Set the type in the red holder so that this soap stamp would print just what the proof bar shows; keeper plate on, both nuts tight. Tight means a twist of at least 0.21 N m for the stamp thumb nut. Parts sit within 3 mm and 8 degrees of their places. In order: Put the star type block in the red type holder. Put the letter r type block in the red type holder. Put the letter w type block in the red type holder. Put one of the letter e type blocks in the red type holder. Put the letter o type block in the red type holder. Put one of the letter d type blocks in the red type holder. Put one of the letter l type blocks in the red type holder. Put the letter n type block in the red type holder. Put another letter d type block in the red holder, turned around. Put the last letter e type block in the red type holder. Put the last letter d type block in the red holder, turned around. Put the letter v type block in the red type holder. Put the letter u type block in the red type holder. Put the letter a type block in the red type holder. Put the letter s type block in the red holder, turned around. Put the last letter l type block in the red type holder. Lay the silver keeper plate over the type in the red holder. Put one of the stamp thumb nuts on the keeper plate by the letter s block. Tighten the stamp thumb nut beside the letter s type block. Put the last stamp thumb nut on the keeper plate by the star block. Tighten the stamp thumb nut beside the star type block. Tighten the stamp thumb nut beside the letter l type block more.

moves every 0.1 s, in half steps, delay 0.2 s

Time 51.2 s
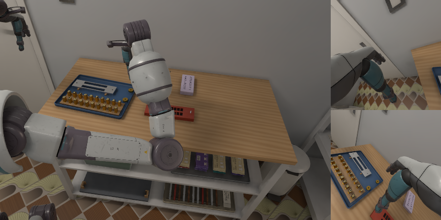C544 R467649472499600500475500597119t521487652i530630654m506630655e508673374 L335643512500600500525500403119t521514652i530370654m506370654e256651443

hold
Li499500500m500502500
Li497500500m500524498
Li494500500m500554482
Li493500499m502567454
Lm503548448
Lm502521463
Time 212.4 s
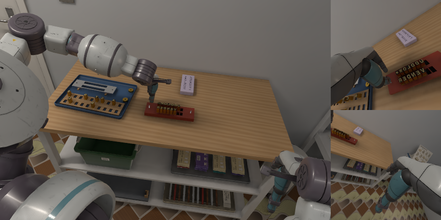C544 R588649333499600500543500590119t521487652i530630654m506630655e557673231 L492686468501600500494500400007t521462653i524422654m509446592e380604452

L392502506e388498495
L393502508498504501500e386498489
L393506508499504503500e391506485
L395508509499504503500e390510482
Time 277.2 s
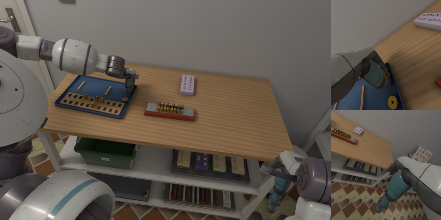C544 R588649333499600500543500590119t521487652i530630654m506630655e556672231 L463702500501600503481504402010t521464653i524422654m508446590e346617454

L501502502m500500496
L501498502m500500496
L501492502
L501484502m500500496
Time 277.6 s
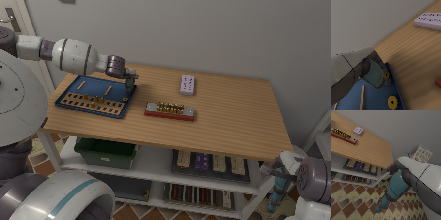C544 R588649333499600500543500590119t521487652i530630654m506630655e556672231 L463702500501600503481504402009t521464653i523422654m508446585e346617454

L500476500
L499470498
L499464498t502488497m500499498
L500456500500496500500e501474497
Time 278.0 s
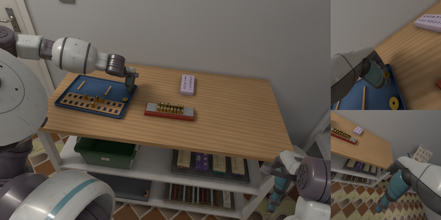C544 R588649333499600500543500590119t521487652i530630654m506630655e556672231 L463699501501600504481504402009t521463653i523422654m509446580e346616453

L506452498500494500500e508470497
L529452486501490502500e532474501
L554456472501486502500e559476505
L579474459499482503500e589480507
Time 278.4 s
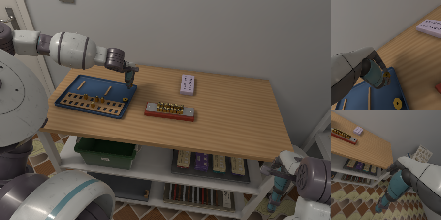C544 R588649333499600500543500590119t521487652i530630654m506630655e556673231 L463691500501600504484504401009t521463653i523422654m509445579e346612453

L592486455500478500500e610486506
L599496450501474502500e621494502
L601498450501472502500e628494495
L600504448501472502500e632502489
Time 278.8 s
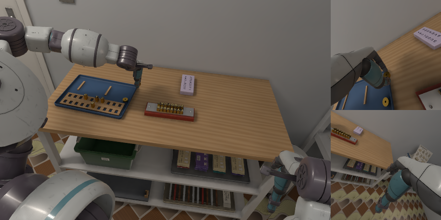C544 R588649333499600500543500590119t521487652i530630654m506630655e556672231 L477685493501600504496504400009t521463653i523422654m509445578e362608454

L600498448500470500500e629504482
L598502448501470502500e631508475
L599500450501470502500e635512467
L601500450501472502500e630516460
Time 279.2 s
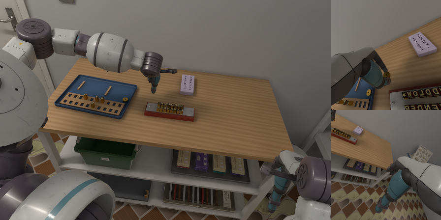C544 R588649333499600500543500590119t521487652i530630654m506630655e556672231 L497685483500600504516504401009t521463653i523422654m509445578e388609452

L600500448500472500500e629514452
L598500448500474500500
L597500451502474499500t503488497e622538442
L593506452503478501500e612552439
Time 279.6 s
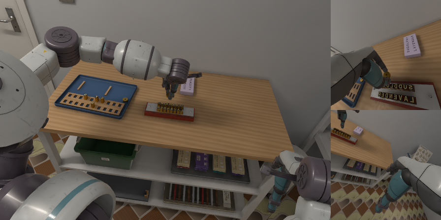C544 R588649333499600500543500590119t521487652i530630654m506630655e557672231 L518685472498600503536504407009t521463653i523422654m509445578e414611444

L587512457501482502500e600544435
L570520465500486500500e585530440
L550522474502490499500e562524453
L528526484e533528473
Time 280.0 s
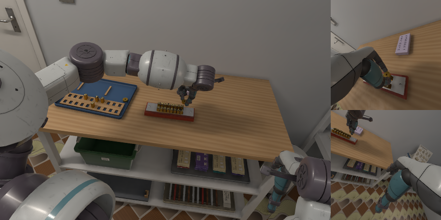C544 R588649333499600500543500590119t521487652i530630654m506630655e556672231 L537686462497600503551504414009t522463653i523422654m509445578e438620431

L513520495e509524490
L503514501
L500508500
hold
